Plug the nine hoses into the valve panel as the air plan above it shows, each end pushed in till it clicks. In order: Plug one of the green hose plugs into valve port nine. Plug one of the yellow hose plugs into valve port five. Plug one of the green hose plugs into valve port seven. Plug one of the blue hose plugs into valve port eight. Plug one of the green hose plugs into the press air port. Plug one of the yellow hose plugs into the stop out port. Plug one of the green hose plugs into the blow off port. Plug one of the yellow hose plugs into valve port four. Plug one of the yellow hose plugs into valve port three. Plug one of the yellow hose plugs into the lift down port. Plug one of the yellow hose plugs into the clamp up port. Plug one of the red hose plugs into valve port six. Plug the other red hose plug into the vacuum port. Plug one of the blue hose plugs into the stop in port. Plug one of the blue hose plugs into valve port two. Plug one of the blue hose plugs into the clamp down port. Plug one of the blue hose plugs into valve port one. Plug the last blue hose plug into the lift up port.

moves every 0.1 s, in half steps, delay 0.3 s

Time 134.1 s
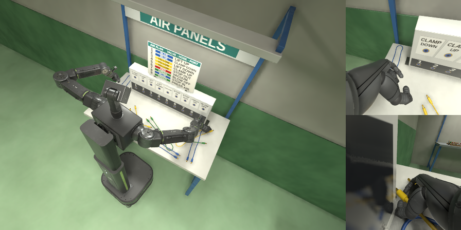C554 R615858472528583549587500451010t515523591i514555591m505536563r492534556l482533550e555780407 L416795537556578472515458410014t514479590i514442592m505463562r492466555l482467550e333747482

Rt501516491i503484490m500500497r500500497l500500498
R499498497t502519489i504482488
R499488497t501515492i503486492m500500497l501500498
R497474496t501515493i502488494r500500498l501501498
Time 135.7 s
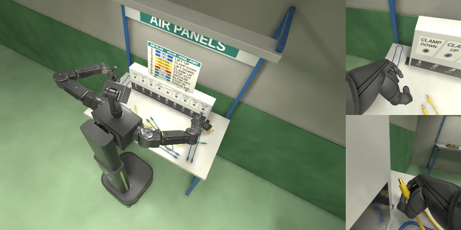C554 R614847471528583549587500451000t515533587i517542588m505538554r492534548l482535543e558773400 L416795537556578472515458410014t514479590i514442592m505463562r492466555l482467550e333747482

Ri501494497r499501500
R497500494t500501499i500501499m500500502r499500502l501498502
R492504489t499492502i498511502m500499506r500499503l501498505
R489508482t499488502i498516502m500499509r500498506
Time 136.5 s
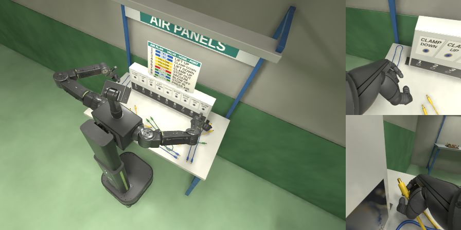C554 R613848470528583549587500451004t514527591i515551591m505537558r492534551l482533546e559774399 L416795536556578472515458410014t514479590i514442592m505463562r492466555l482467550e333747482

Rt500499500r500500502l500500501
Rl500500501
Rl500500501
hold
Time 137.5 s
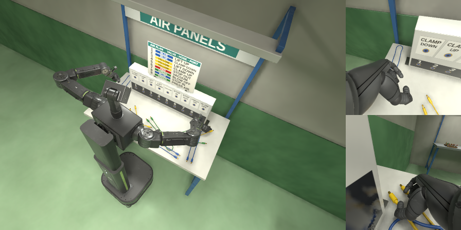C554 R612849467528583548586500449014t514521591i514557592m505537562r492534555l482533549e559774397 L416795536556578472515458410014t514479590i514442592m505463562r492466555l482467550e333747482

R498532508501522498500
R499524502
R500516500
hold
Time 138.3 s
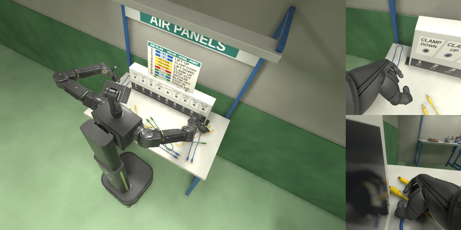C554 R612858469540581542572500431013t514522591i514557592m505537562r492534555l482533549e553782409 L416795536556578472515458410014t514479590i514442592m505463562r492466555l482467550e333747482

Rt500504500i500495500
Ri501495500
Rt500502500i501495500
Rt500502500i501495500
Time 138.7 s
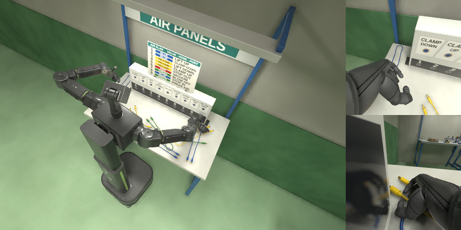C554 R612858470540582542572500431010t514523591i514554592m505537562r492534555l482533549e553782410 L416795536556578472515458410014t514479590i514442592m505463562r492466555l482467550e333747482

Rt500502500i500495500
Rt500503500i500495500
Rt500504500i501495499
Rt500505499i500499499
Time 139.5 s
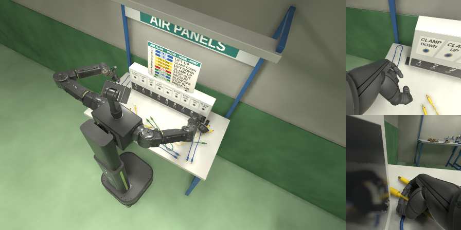C554 R612858470540582542572500431000t514529591i516546593m505537562r492534555l482533549e553782410 L416795536556578472515458410014t514479590i514442592m505463562r492466555l482467550e333747482

Rt502515491i503484489r500500497
Rt502515492m500500497l501500498
Ri503486490l500500498
Rm500500497r500500498
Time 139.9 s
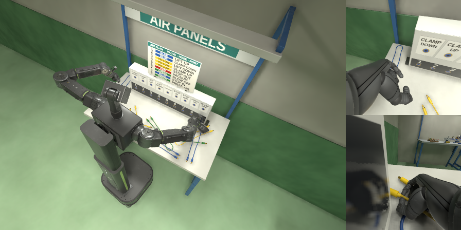C554 R612858470540582542572500431000t515529590i517545592m505537561r492534555l482533549e553782410 L416795536556578472515458410014t514479590i514442592m505463562r492466555l482467550e333747482

Rr500500498l500500498
Rt502514493i503487491m500500497r500500498
Rt501509496i502491495r500500498l500501498
Rt501507497i502493496m500500498r500500498
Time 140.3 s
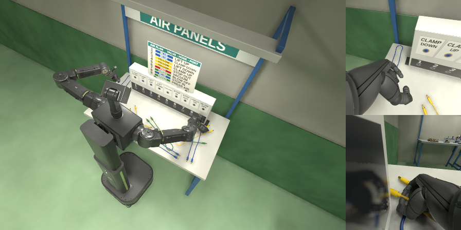C554 R612858470540582542572500431000t514529590i516544592m505537558r492534553l482533546e553782410 L416795536556578472515458410014t514479590i514442592m505463562r492466555l482467550e333747482

Rt501508497i502492496m500500498r500500498l500501498
Rt501507497i500493496m500500498r500500498
Rr500500498l500501499
Rr500501498
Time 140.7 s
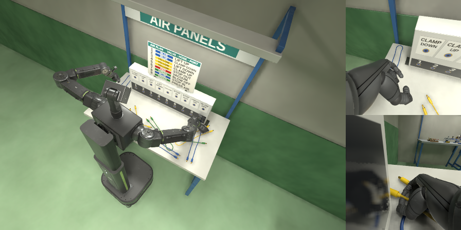C554 R612858470540582542572500431000t515529590i517544592m505537555r492534551l482534544e553782410 L416795536556578472515458410014t514479590i514442592m505463562r492466555l482467550e333747482

Rt501508497r500501498
hold
Rr500501498
hold
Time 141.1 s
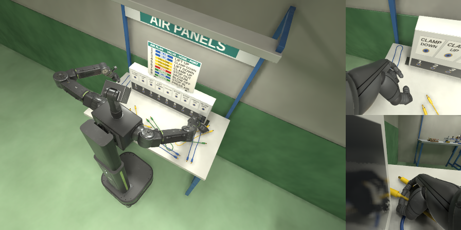C554 R612858470540581542572500431000t515528590i516544592m505537553r492535549l482535543e553782410 L416795536556578472515458410014t514479590i514442592m505463562r492466555l482467550e333747482

Rt501509496i501491495
R498496495t501510496i501491494
R497490494
R497482489
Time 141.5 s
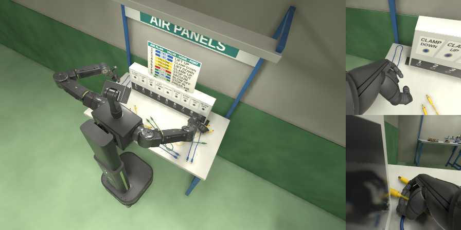C554 R612858470540581542572500431000t515529590i516544592m505537553r492536547l482535543e553782410 L416795536556578472515458410014t514479590i514442592m505463562r492466555l482467550e333747482

R494476485501498498500t502512494i502489492
R493468480501496498500t501510496i501490494m500501499
R491464475
R492468477500496500500t501511495i502489493
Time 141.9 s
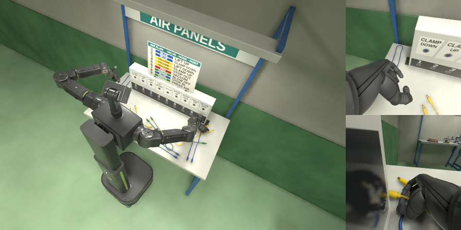C554 R611857469540582542572500431000t515529590i517544592m505537553r492536547l482535543e554781408 L416795537556578472515458410014t514479590i514442592m505463562r492466555l482467550e333747482

R493476480500496500500t502514493i503487491
R497484489t502515491i503485489
Rt502511495i502489493
Rt501509496i502491495
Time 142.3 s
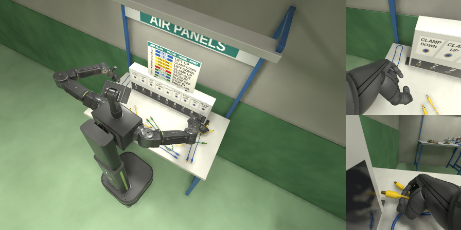C554 R610852466540581543573500432000t514529590i516544592m505538552r492536547l482535543e557777402 L416795536556578472515458410014t514479590i514442592m505463562r492466555l482467550e333747482

hold
hold
R492486493499496502500i502490494e505484491
R484472488499492502500
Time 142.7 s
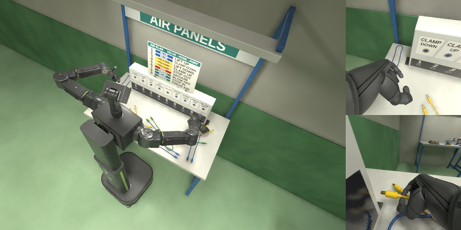C554 R610850464539581543574500433000t514529590i516544592m505538552r492536547l482535543e558776400 L416795536556578472515458410014t514479590i514442592m505463562r492466555l482467550e333747482

R468448484499488502500
R452434482499482502500t501511495i502490493
R435426484499476502500t502513494i503488492
R423428491499472502500t502515492i503486490
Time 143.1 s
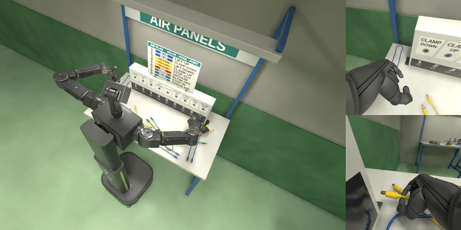C554 R609848464538581544575500434000t514529590i516544592m505538552r492536547l482535543e559774398 L416795537556578472515458410014t514479590i514442592m505463562r492466555l482467550e333747482

R414436498499470502500t503516491i504485489e507464451
R408444505499468502500t503518489i504483487e503472465
R404454512499468502500t503520488i504482486e502478476
R400460515499466502500e501484482
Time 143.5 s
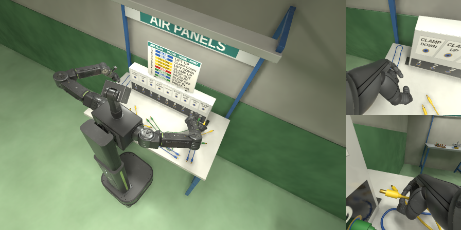C554 R599837461532582547583500444000t514530590i516544592m505538552r492536547l482535543e561767387 L416795536556578472515458410014t514479590i514442592m505463562r492466555l482467550e333747482

R398468518499466502500e500488496
R397474520499466502500e500492504
R397482525499466502500e500498512
R396488526499466502500e500500521
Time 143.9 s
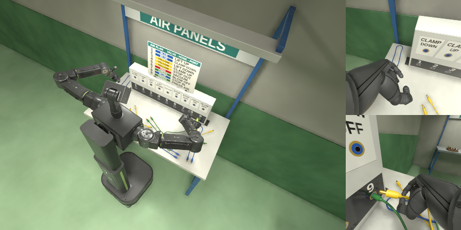C554 R583828463522583552592500460000t514530590i516544591m505538552r492536547l482535543e562763382 L416795536556578472515458410014t514479590i514442592m505463562r492466555l482467550e333747482

R396496526499466502500e499502530
R397502529500466500500e500502537
R397510529500468500500t503517490i504483488
R397514532500468500500t502516491i503485490e496508555
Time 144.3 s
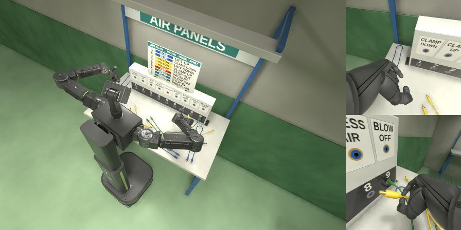C554 R565825467512583554598500479000t514530590i516544591m505538552r492536547l482535543e562762383 L416795536556578472515458410014t514479590i514442592m505463562r492466555l482467550e333747482

R400524531499468502500t501511495i502489494l500500499e493510562
R402530532499470502500t501509496i502491495e490514568
R407540530499472502500e486524566
R410548530500472500500e481534567
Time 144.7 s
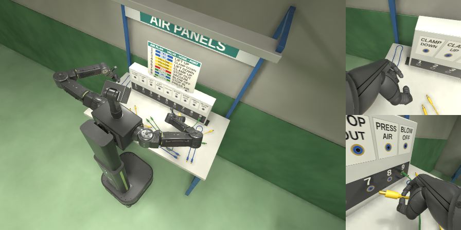C554 R547826472501583555600500498000t514530590i516544591m505538552r492536547l482535543e562763391 L416795536556578472515458410014t514479590i514442592m505463562r492466555l482467550e333747482

R418560527500474500500t501511495i502490494l500500501e475544564
R424568526500478500500t502513493i503488492
R434576523500482500500t502515492i503486491e469572542
R445580520500486500500t503516491i504485489e469584522
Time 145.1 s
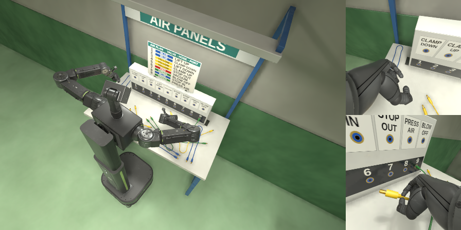C554 R531832478492584554599500515000t514529590i516544592m505538552r492536547l482535542e559767402 L416795537556578472515458410014t514479590i514442592m505463562r492466555l482467550e333747482

R461576512500490500500t503518489i504483487e473584503
R475566507502492501500t503520488i504482486e476572493
R487552502502496501500e482556487
R496540500e487542486
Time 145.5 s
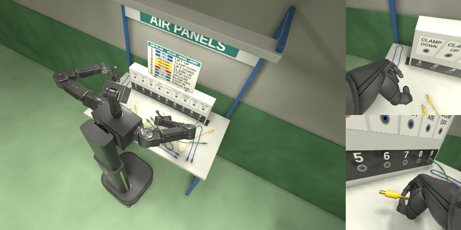C554 R518845483486584552596500526000t514530590i516544592m505538552r492536547l481535543e554778410 L416795537556578472515458410014t514479590i514442592m505463562r492466555l482467550e333747482

R499528497e490532485
R502520497t503519488e493524487
Rt502513493i502489492m500499503r500499501l501500501e496514491
Rt500500498i499504498m500499505r500498505l501499503
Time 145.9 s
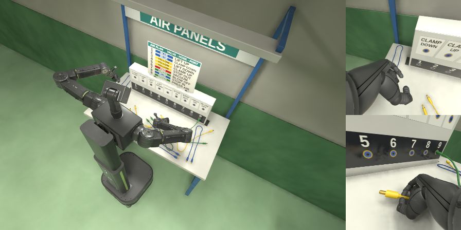C554 R515854484484584552596500529000t514530590i516544591m505538552r492536547l481535543e551788409 L416795537556578472515458410014t514479590i514442592m505463562r492466555l482467550e333747482

Rt500491501i498515500m500499508r500499506l501497505
R501500498t500488502i498516500m500499504r500499507l501498505
Rt499488503i498513501m500500502r500500506l500499504
Rt499495500i499504501m500500503r500500505
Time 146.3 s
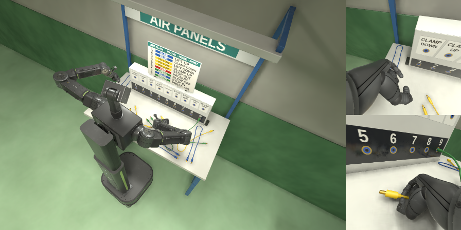C554 R515857484484584552596500529000t514530590i516545591m505537555r492535548l482535544e550791408 L416795537556578472515458410014t514479590i514442592m505463562r492466555l482467550e333747482

Rt500499499
Rt500501499i500499500r499500503
R501494498
R501486498r500501500
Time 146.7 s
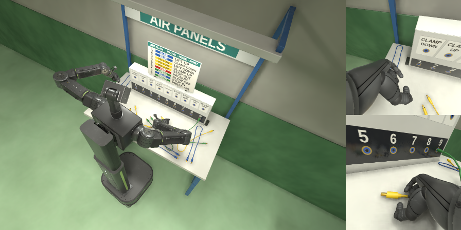C554 R515857484484584552596500529018t514518592i514561591m505537560r492534555l482532550e550791408 L416795537556578472515458410014t514479590i514442592m505463562r492466555l482467550e333747482

R502470497t500503499i500497499r500500498
R501458494502500501500t500502500i500498500r500500498
R502456492t500503499i500497499
R501464494503500502500t501508498i501492497m500500498r500500498l500501498
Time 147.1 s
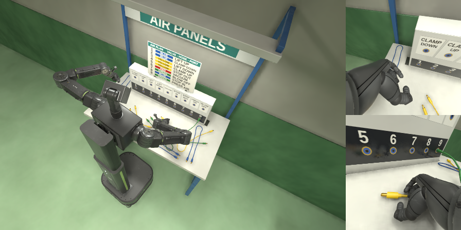C554 R515857484484584552596500529017t514519591i514560592m505537562r491534557l482533550e550791408 L416795537556578472515458410014t514479590i514442592m505463562r492466555l482467550e333747482

R501478494t501500500i500499500m499500500r500501500l501500500
Rt500498501i499502501m500500501l500500501
Rr500500501
hold
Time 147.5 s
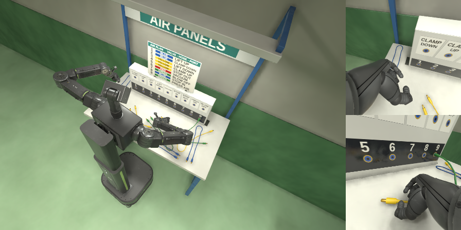C554 R515850483484583553596500529010t514523589i515555590m505537562r491533555l482533549e552788406 L416795537556578472515458410014t514479590i514442592m505463562r492466555l482467550e333747482

hold
R499504502501490498500
R498510508501480498500e505490498
R496520516501464498500e509484496
R495528520500452500500e509482496
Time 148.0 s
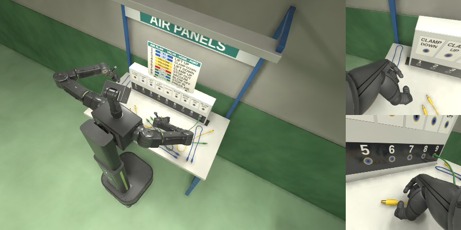C554 R515849483483583553596501529013t514521590i514557591m505537563r491534556l482533550e552788405 L416795537556578472515458410014t514479590i514442592m505463562r492466555l482467550e333747482

R494532519500454500500e506488497
R496532516500464500500e502496501
R494526510500478500500e497502505
R497518505t500503500i500498500
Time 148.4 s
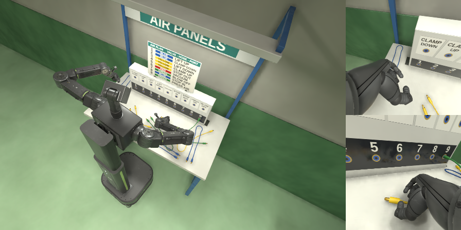C554 R514852486475583550589500545013t514521590i514557591m505537563r491534556l482533550e553786405 L416795537556578472515458410014t514479590i514442592m505463562r492466555l482467550e333747482

R497510501t500505500i500495500
hold
Ri500495500
Ri500495500
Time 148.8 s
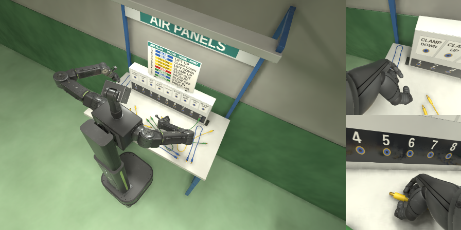C554 R513857488467583545581500559013t514522590i514557591m505537563r491534556l482533550e553786405 L416795537556578472515458410014t514479590i514442592m505463562r492466555l482467550e333747482

Rt500501500i500495500
Rt500498500i500499500
Rt502508496i502491495m500500498r500500498l501500499
Rt503517491i504484490m500500497l501500498
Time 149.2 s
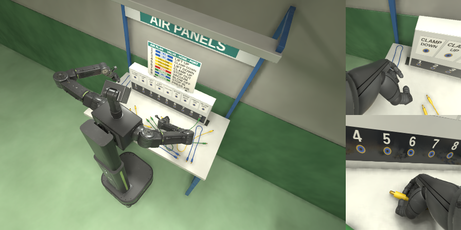C554 R513857488467583545580500559005t514526591i515551592m505537563r492534556l482533550e553786405 L416795537556578472515458410014t514479590i514442592m505463562r492466555l482467550e333747482

Rt503523486i504480485r500500497
R501496498m500500497l501500498
R501488498t502518490i504483489r500500498l501500498
R501476498t501513493i502486492m500500497r500500498
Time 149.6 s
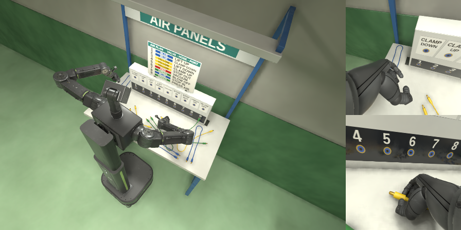C554 R513857488467583545580500559004t515527590i515549591m505537561r492534554l482533549e553786405 L416795537556578472515458410014t514479590i514442592m505463562r492466555l482467550e333747482

R499458497t501510495i502489494r500500498l500500498
R499446497m500500497r500500498l500500498e514468496
R499446497r500500498e513468498
R499456497m500500498r500500498l500500498e510474499
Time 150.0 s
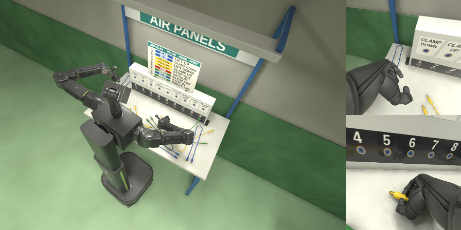C554 R513856488467583545581500559003t515527590i516549592m506537558r492534552l483533547e553786405 L416795537556578472515458410014t514479590i514442592m505463562r492466555l482467550e333747482

R499474497e505486498
Rm500501498r500501498l500501499e503492499
hold
R501498498
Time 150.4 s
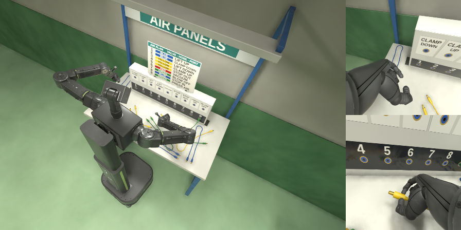C554 R513847488467583545581500559003t515527590i517549592m506537555r492533550l482533545e555781405 L416795537556578472515458410014t514479590i514442592m505463562r492466555l482467550e333747482

hold
hold
hold
R496496500498506503500
R491492504494512510500
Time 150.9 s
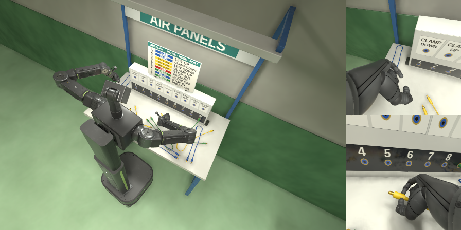C554 R513846488467583545581500559004t515527590i517549592m506538553r492534548l482534543e556780404 L416795537556578472515458410014t514479590i514442592m505463562r492466555l482467550e333747482

R482484508487524520500
R475478511481536530500
R470472513478544538500e488492542
R470472513477548545500t502513494i501487492r500501499l500501499
R473474512481548547500t502515492i501485490
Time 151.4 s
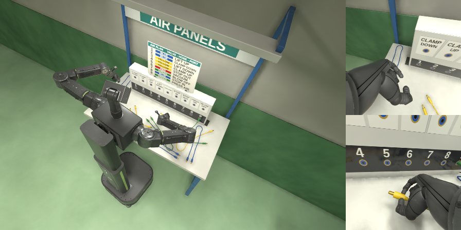C554 R512845489466583544584506554004t515527590i517549592m506538553r492534548l482534543e555780406 L416795537556578472515458410014t514479590i514442592m505463562r492466555l482467550e333747482

R476476510483548550500t503517490i503483488
R483480509488550550500t503519489i504482487r499501500
R487482511492550551500t503521487i505480485e496514500
R492488514497550551500t503522486i505480484e498512495
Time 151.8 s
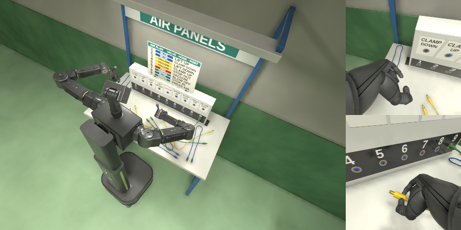C554 R506841492458579544590533528004t515527590i515549592m506538553r492535547l482535543e553779412 L416795537556578472515458410014t514479590i514442592m505463562r492466555l482467550e333747482

R497494514500548553500
R502502517505548553500e493540475
R506508522508548551500t503520488i505481486e486568464
R510512526512546548500t503521487i505480485e471594458
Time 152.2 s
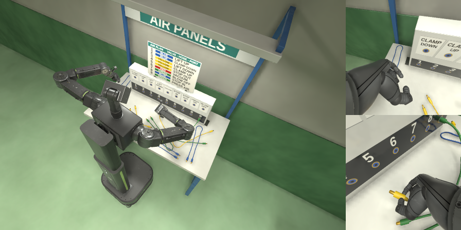C554 R503837494450568554580560499003t516527590i515549592m506538553r491536547l482535543e552781413 L416795537556578472515458410014t514479590i514442592m505463562r492466555l482467550e333747482

R515516531515542543500t502523485i505478483e456604459
R520516539514534533500e452588475
R527514545512524520500e456564496
R531510552e461544517
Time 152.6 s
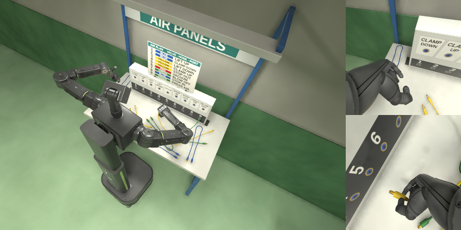C554 R504838499449550570556581482003t516528590i515549592m506538553r491536547l482535543e550791408 L416795537556578472515458410014t514479590i514442592m505463562r492466555l482467550e333747482

R530508553e465530529
R526506544502502501500e474516529
R519504531
R511500518
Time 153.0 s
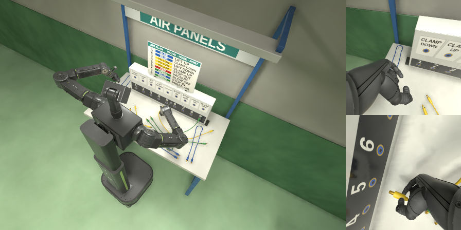C554 R507840506454539580540589480003t515528590i515549592m506538553r491536547l482535543e543803406 L416795536556578472515458410014t514479590i514442592m505463562r492466555l482467550e333747482

Rt502521487i505478484
Rt502517490i504482488m500500499r500501499l500501500
Rt501512494i503486492m500501499l500501499
Ri503487492
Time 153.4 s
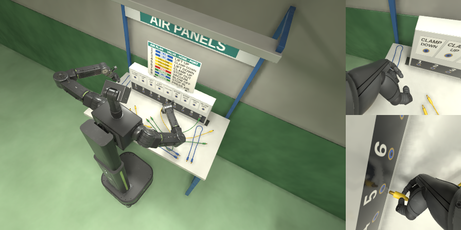C554 R511841513454537581538590480003t515528590i515549592m506538553r491536547l482535543e539805410 L416795537556578472515458410014t514479590i514442592m505463562r492466555l482467550e333747482

hold
R501498498l500499501
R505498503
R508498507
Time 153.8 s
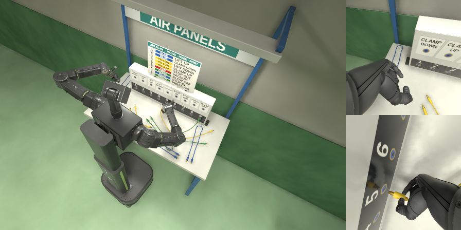C554 R512841514455537581539590480003t515528590i515549593m506538552r491536546l481536542e539805410 L416795537556578472515458410014t514479590i514442592m505463562r492466555l482467550e333747482

R508498507
R508498507t501513494i503486492m500499501
R507498508i503486491
R507498508t501514493i503485491
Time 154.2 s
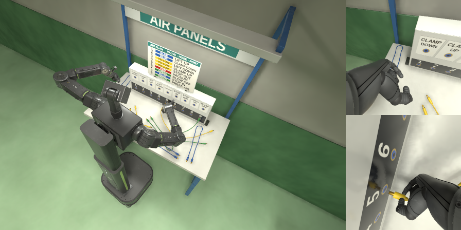C554 R512841515455537581539590480003t515528590i515549593m506539552r491537546l481535543e539805411 L416795537556578472515458410014t514479590i514442592m505463562r492466555l482467550e333747482

R506498510
R505498507t502515492i503485490
hold
R499498497t503518490i504482487
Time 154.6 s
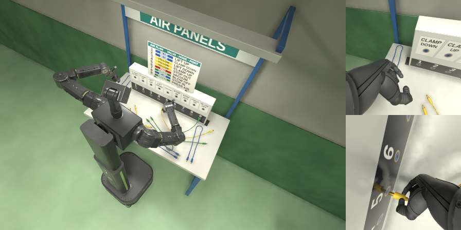C554 R513841516455537581539590480003t514528590i515549593m506538553r491537546l481535543e539804412 L416795537556578472515458410014t514479590i514442592m505463562r492466555l482467550e333747482

R499500497t503519489i504481486
hold
hold
hold
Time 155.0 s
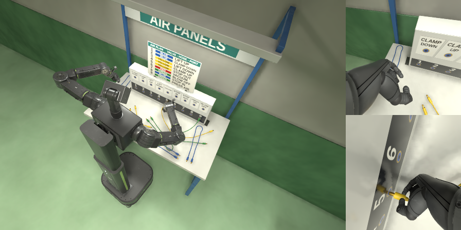C554 R514840517455537581539590480003t514528590i515549593m506538553r491537546l481535543e539804413 L416795536556578472515458410014t514479590i514442592m505463562r492466555l482467550e333747482

hold
Rt503517491i504482488m500500499
R500498496t502512494i502487492m500501499l501501499
R499498493
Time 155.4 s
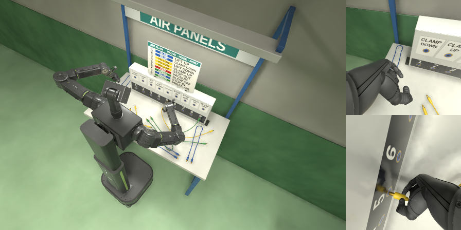C554 R514841517455537581539590480003t514528590i515549593m506538553r491537546l481535543e538804413 L416795537556578472515458410014t514479590i514442592m505463562r492466555l482467550e333747482

R502500492i502487492l501500500
R504502493
R505500496
R504500500t502513493i501486491m500499501
